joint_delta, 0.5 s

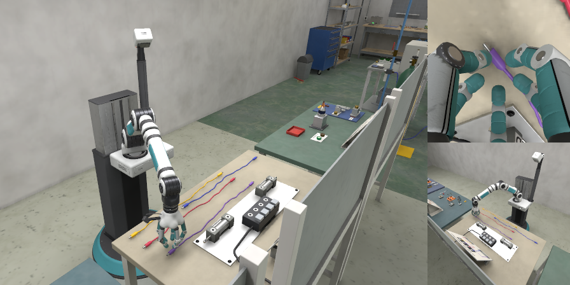R joints 25 45 68 -4 59 -115, 687 -311 53, 10 -11 -99, -2 99 -12, 36, tips 0 -26 147, 24 -8 147, 15 21 147, -15 20 147, -25 -8 147. Torso joints 558. Base. Camera 1399 -951 1009, -55 69 -46, 77 64 3

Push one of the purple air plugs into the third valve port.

R500587393506579487501t500500500i501500501m500499500r500500500l500500500 B500500500
